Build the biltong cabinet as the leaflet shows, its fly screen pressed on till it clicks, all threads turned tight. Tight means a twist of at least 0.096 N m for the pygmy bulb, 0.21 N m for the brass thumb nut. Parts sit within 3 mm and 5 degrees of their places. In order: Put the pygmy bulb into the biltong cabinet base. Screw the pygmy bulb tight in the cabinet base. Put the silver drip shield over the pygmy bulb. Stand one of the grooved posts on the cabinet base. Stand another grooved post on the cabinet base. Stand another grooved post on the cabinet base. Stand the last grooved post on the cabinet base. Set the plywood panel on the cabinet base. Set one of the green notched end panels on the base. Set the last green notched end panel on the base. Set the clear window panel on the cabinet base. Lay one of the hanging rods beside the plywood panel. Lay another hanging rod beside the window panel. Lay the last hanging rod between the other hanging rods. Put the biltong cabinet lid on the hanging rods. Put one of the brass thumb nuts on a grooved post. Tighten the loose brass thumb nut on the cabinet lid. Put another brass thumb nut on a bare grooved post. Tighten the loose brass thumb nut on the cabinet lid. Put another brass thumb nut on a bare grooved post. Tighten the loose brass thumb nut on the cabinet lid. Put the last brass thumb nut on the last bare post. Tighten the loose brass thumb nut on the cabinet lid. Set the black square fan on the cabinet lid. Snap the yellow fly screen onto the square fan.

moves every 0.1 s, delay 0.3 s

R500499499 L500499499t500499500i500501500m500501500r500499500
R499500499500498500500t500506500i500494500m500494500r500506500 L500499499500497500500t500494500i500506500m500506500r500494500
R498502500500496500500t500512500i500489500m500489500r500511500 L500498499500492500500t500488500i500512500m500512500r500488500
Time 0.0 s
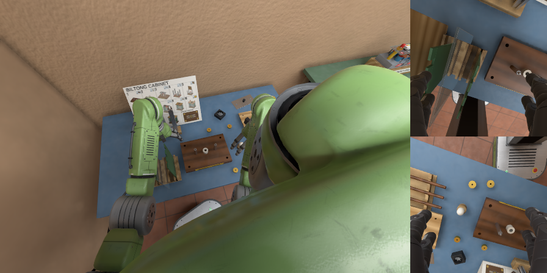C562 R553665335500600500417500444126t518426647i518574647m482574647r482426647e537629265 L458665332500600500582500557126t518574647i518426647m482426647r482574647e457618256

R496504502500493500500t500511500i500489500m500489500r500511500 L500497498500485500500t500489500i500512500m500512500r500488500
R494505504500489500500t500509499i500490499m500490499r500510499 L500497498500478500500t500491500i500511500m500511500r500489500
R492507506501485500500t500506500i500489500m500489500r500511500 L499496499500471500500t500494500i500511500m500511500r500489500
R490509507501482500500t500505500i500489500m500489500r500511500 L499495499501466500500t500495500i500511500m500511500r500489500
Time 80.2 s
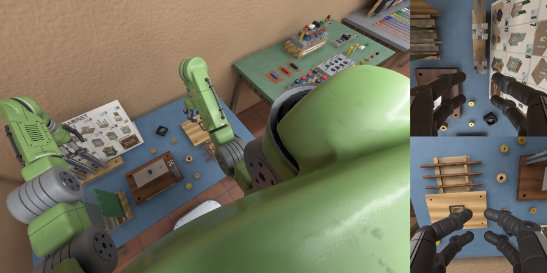C562 R494651362500600500414500449015t518484647i518515646m482515646r482485646e527616297 L366658324500600500448500585036t518526647i518474647m482474646r482526646e417595265

L501515498t500491500i500509500m500508500r500492500
L501510499t500489500i500511500m500511500r500489500
L501505499t500494500i500505500m500510500r500490500
L501502499t500499500i500501500m500505500r500495500
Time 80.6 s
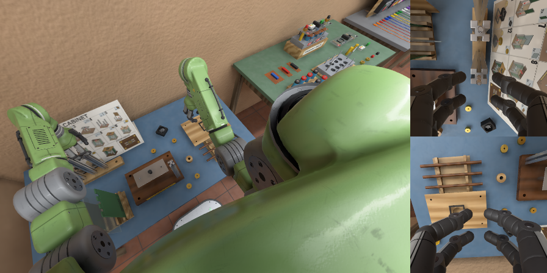C562 R494651362500600500414500449015t518484647i518515646m482515646r482485646e527616297 L366667324500600500445500584035t518525647i518475647m482474646r482526646e416598266

Lt500493497i500510496m500507497r500493497
Lt500481491i500528487m500522489r500478489
Lt500471484i500540476m500535478r500465478
Lt500469482i500543473m500531479r500469479
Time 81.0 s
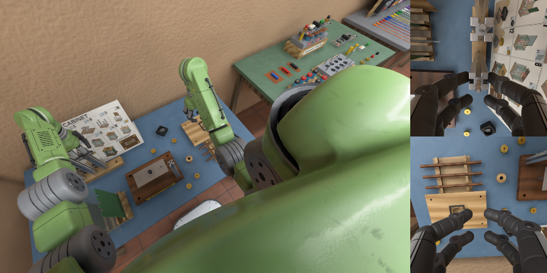C562 R494651362500600500414500449015t518484647i518515646m482515646r482485646e527616297 L366670325500600500445500584021t518518647i518481647m482485646r482515646e416600266

Lt500469483m500527482r500473482
Lt500470484i500542474
hold
Lt500471484i500541475m500526483r500474483
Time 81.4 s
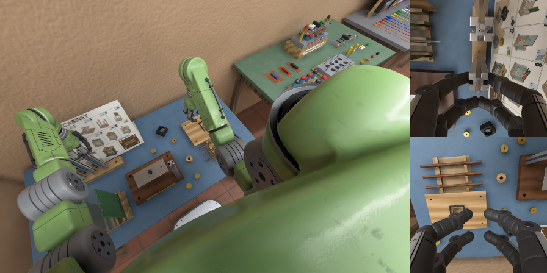C562 R494651362500600500414500449015t518484647i518515646m482515646r482485646e527616297 L366671324500600500445500584016t518515646i518483646m482495641r482505641e416600266

L501497499
Lt500472485i500540476m500525484r500475484
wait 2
L501492499
L501485499
L501477498
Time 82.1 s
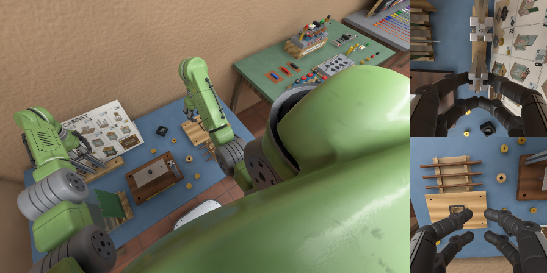C562 R494651362500600500414500449015t518484647i518515646m482515646r482485646e527616297 L366670324500600500445500584016t518515646i518483646m482495641r482505641e417600266

L501473498
L503475499
L508480500
L518483502
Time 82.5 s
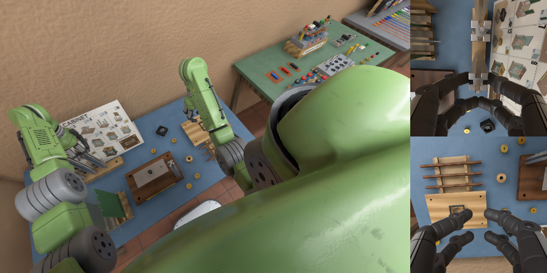C562 R494651362500600500414500449015t518484647i518515646m482515646r482485646e527616297 L366665324500600500445500584016t518515646i518483646m482495641r482505641e417598265

L529486505
L540491507
L548495508500499500500
L551498509
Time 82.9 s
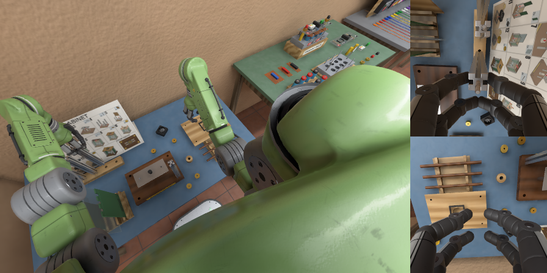C562 R494651362500600500414500449015t518484647i518515646m482515646r482485646e527616297 L369656325500600500445500584016t518515646i518483646m482495641r482505641e419595265

L552501510
L551503510
L551504509500499499500
L551504509
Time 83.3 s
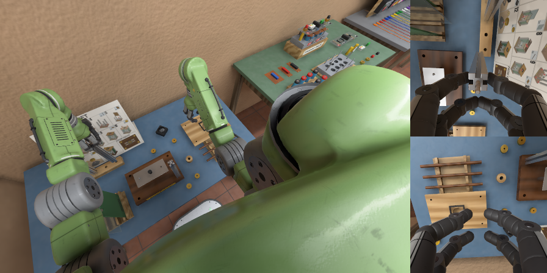C562 R494651362500600500414500449015t518484647i518515646m482515646r482485646e527616297 L388654329499600500444499583016t518515646i518483646m482495641r482505641e429599263

L550504509e520502502
R501499498 L550505509500499500500
L551506509
L550507509
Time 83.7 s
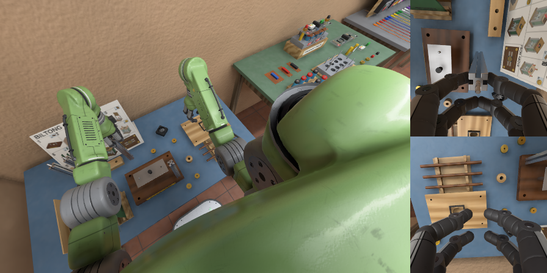C562 R494651362500600500414500449015t518484647i518515646m482515646r482485646e527616297 L410656334499600500443499582016t518515646i518483646m482495641r482505641e439603262

R500499499 L548506509500500499500
L543505508
L538505506
L530504505
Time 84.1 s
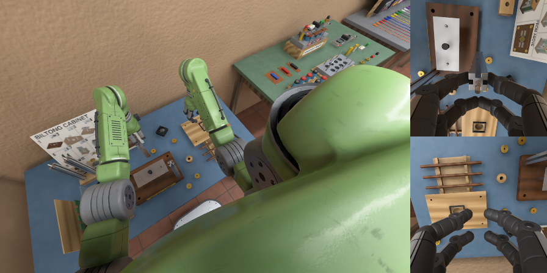C562 R494652362500600500414500449015t518484647i518515646m482515646r482485646e527616297 L431660338499600500443499582016t518515646i518483646m482495641r482505641e448605263

L523503503
L515502501
L509501500
L504499500
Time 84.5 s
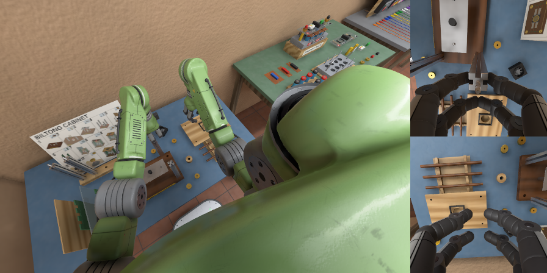C562 R494652362500600500414500449015t518484647i518515646m482515646r482485646e527616297 L447662342499600500443500582016t518515646i518483646m482495641r482505641e454607265

hold
Lt500473486m500524485r500476485
hold
hold
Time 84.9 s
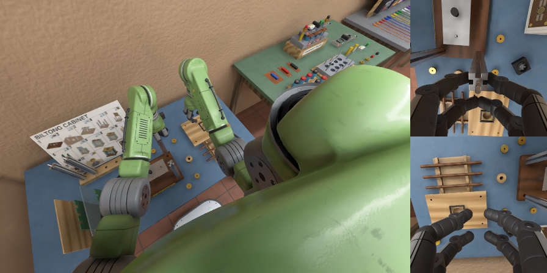C562 R494652362500600500414500449015t518484647i518515646m482515646r482485646e527616297 L452663343500600500443500582016t518515646i518483646m482495641r482505641e455607266

hold
L499499498
hold
L499499498
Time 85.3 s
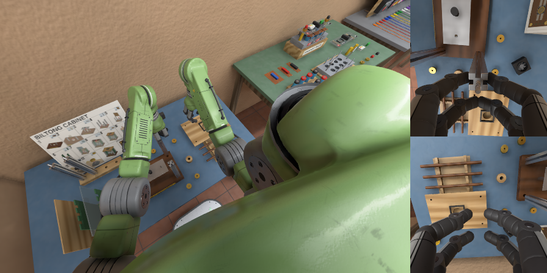C562 R494652362500600500414500449015t518484647i518515646m482515646r482485646e527616297 L452663343500600500443500582016t518515646i518483646m482495641r482505641e455607266

hold
hold
hold
L500499498
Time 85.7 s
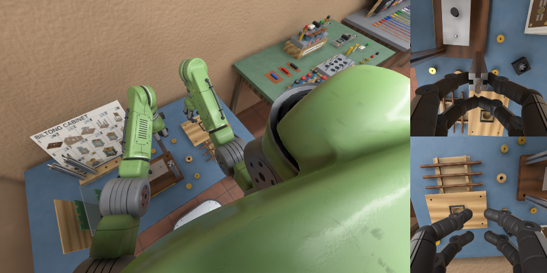C562 R494652362500600500414500449015t518484647i518515646m482515646r482485646e527616297 L452663343500600500443500582016t518515646i518483646m482495641r482505641e455607266

L500500498
L500501498
hold
L500500498
L500500498499500500500
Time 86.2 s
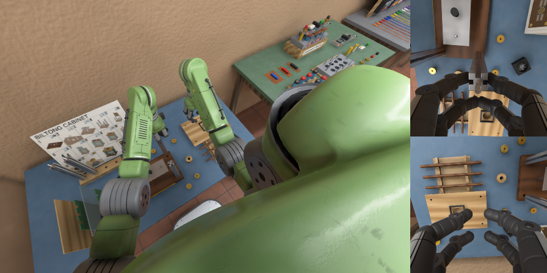C562 R494652362500600500414500449015t518484647i518515646m482515646r482485646e527616297 L452664343500600500443500582016t518515646i518483646m482495641r482505641e455607265

hold
L500500499
L500500499
L500500499
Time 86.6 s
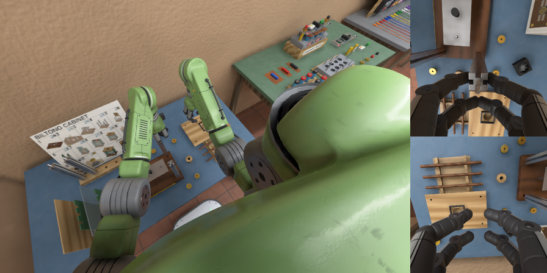C562 R494652362500600500414500449015t518484647i518515646m482515646r482485646e527616297 L452664342500600499443501582016t518515646i518483646m482495641r482505641e455608266

L500500498
L500500498500501500500
L500501498
L500503499
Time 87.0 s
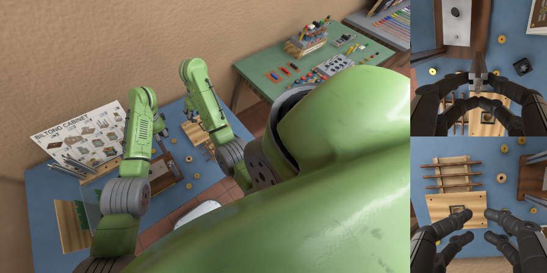C562 R494652362500600500414500449015t518484647i518515646m482515646r482485646e527616297 L452665343500600499443501582016t518515646i518483646m482495641r482505641e455608266

L500505499
L500505498
L500507498
L500508498
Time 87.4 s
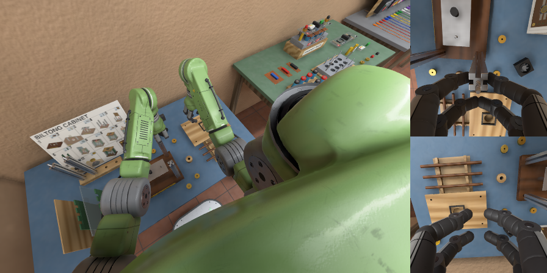C562 R494652362500600500414500449015t518484647i518515646m482515646r482485646e527616297 L452666343500600499443501582016t518515646i518483646m482495641r482505641e455608266

L500508499
L500506499
L500503498
hold
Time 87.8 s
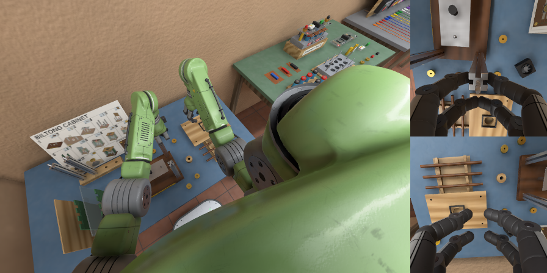C562 R494652362500600500414500449015t518484647i518515646m482515646r482485646e527616297 L452670342500600499443501582016t518515646i518483646m482495641r482505641e455610266

hold
hold
L500499499t500479491i500531484m500519490r500481490
L500498499t500493497i500512496m500507497r500493497
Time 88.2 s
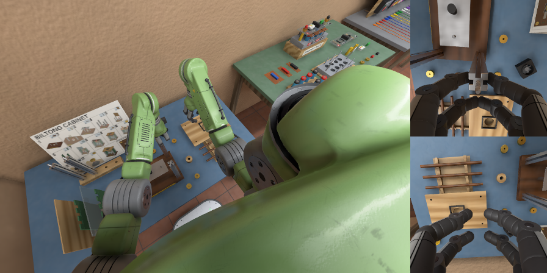C562 R494652362500600500414500449015t518484647i518515646m482515646r482485646e527616297 L452671342500600499443501582016t518515646i518483646m482495641r482505641e455610266

L500497499t500501500i500499500m500499500r500501500
hold
Lt500501500i500499500m500499500r500501500
Lt500502500i500499500m500498500r500502500
L500498498t500505500i500495500m500492501r500508501
Lt500508500i500493500m500487503r500513503
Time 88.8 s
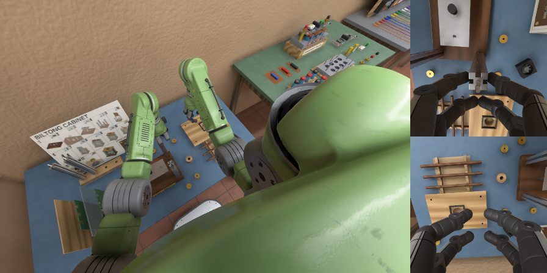C562 R494652362500600500414500449015t518484647i518515646m482515646r482485646e527616297 L452671342500600499443501582021t518518646i518481647m482493642r482507642e455610266

Lt500506500i500496500m500487503r500513503
Lt500502500i500498500m500490503r500510503
L499498499m500494502r500506502
L499492499
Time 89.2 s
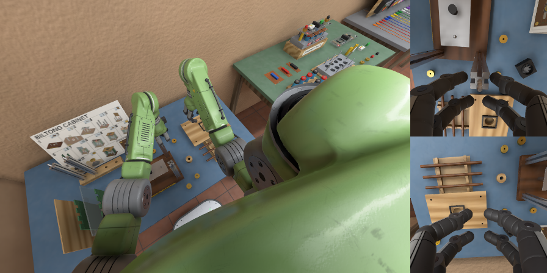C562 R494652362500600500414500449015t518484647i518515646m482515646r482485646e527616297 L452670342500600499443501582033t518524646i518476647m482484644r482516644e455610266

L500483499m500498500r500502500
L500471499
L499463498t500501500i500499500m500498500r500502500
L490461496
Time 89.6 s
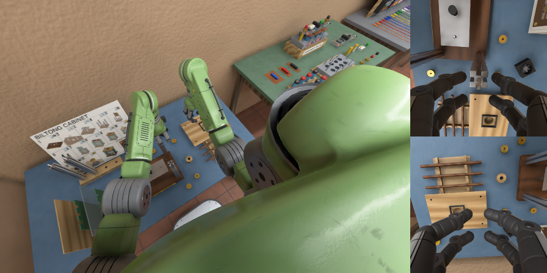C562 R494652362500600500414500449015t518484647i518515646m482515646r482485646e527616297 L452668343500600499443501582034t518525647i518475647m482476647r482524647e455610266

L479465493
L464475490
L452486486500501500500
L444496484e479494492
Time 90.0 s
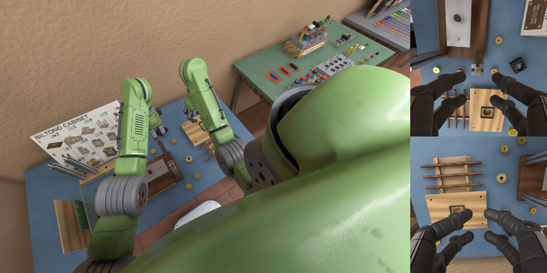C562 R494652362500600500414500449015t518484647i518515646m482515646r482485646e527616297 L449654342500600499443500582036t518526647i518474647m482475646r482525646e454604266

L441501483500501501500e478494493
L440505483500502501500
L441507483
L442508483
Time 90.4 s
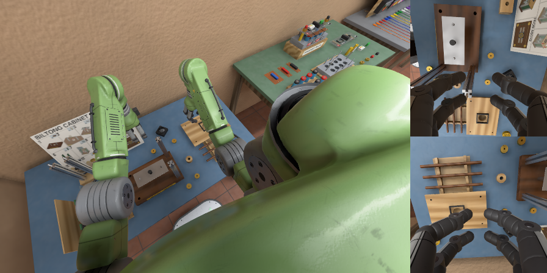C562 R494653362500600500414500449015t518484647i518515646m482515646r482485646e527617297 L428649337500600500444501583036t518526647i518474647m482474646r482526646e448600263

L442508483500501501500
L442508483
L441507484500501500500
L441505483
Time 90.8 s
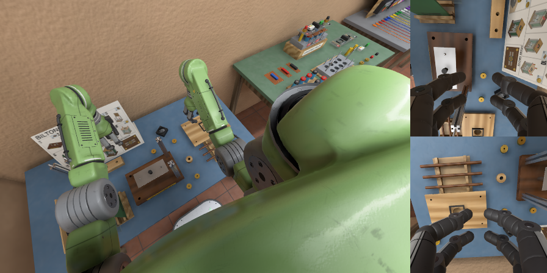C562 R494653362500600500414500449015t518484647i518515646m482515646r482485646e527617297 L403653329500600499446501584036t518526647i518474647m482474646r482526646e438600261

L442503484501501501500
L446502484
L451500486501501501500
L460499488
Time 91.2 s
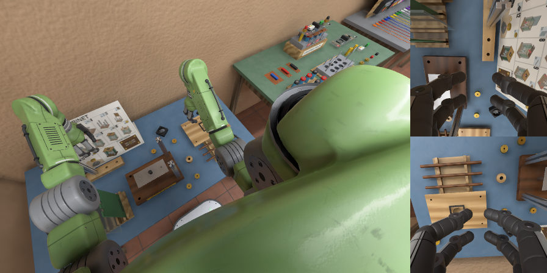C562 R494653362500600500414500449015t518484647i518515646m482515646r482485646e527617297 L378656323501600499447501585036t518526647i518474647m482474646r482526646e426599261

L469499491500501501500
L480499494
L489499496e492500502
L496499497e497503501
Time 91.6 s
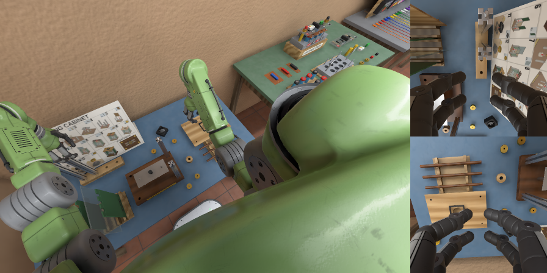C562 R495653362500600500414500449015t518484647i518515646m482515646r482485646e528617297 L359656317501600500448500585036t518526647i518474647m482474646r482526646e414595262

Le499502501
hold
hold
L501499500
